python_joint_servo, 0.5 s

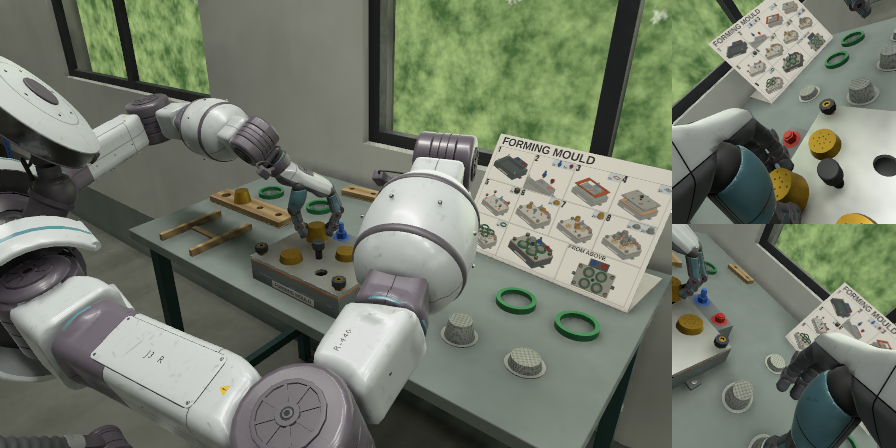R joints 137 79 -81 106 98 -71 -1, 699 -427 1036, 1 0 -100, 87 50 1, 58, tips 21 19 153, 34 97 155, 9 97 155. L joints 136 31 -88 118 66 -75 67, 677 -78 966, 2 -1 -100, -91 41 -2, 38, tips 21 -29 153, 34 -87 154, 9 -88 155. Torso joints 279. Base. Camera 37 -964 1511, 56 70 -44, 78 -63 -3
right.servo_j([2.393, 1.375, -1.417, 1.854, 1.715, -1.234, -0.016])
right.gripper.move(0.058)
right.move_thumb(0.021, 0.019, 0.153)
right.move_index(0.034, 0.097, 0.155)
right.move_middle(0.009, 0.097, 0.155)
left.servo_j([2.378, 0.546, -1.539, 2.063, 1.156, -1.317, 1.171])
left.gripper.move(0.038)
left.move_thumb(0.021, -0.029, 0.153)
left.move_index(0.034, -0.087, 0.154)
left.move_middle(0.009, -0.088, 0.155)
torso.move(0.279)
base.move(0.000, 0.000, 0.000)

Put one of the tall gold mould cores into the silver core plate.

right.move_thumb(0.022, 0.018, 0.153)
right.move_index(0.034, 0.098, 0.155)
right.move_middle(0.009, 0.097, 0.154)
left.servo_j([2.364, 0.547, -1.546, 2.068, 1.136, -1.313, 1.178])
left.gripper.move(0.024)
left.move_thumb(0.024, -0.054, 0.146)
left.move_index(0.033, -0.076, 0.151)
left.move_middle(0.008, -0.074, 0.150)
